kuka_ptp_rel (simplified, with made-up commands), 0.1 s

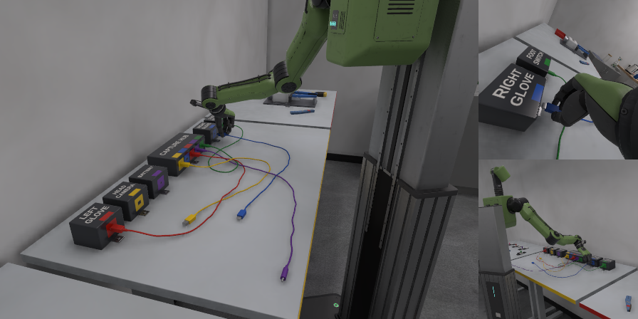R joints 5 38 70 -97 118, 326 -569 42, -3 -11 -99, -62 -77 10, 10, tips 15 35 124, 24 61 125, 6 59 125, -10 43 56. Torso joints 872. Base. Camera 470 746 517, -14 -90 -41, -99 16 -1

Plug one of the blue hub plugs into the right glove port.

PTP_REL {A1 0.47, A2 -0.04, A3 -0.58, A4 0.26, A5 -0.22}
GRIP(0.0)
